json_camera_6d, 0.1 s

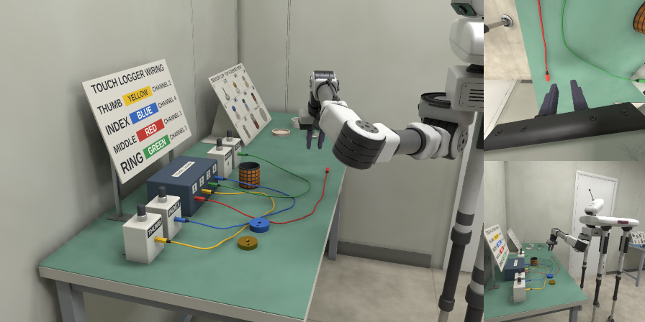R 230 -53 1402, 0 77 64, -100 1 -2, 25. Base. Camera 563, -1 -94 -35
{"arm": {"position": [0.230, -0.053, 1.402], "rotation": [0.020, 0.638, -0.770, -1.000, 0.010, -0.018], "gripper": 0.025}, "base": [0.000, 0.000, 0.000]}

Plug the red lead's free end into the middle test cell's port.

{"arm": {"position": [0.262, -0.040, 1.435], "rotation": [-0.112, 0.637, -0.763, -0.993, -0.039, 0.112], "gripper": 0.025}, "base": [0.000, 0.000, 0.000]}
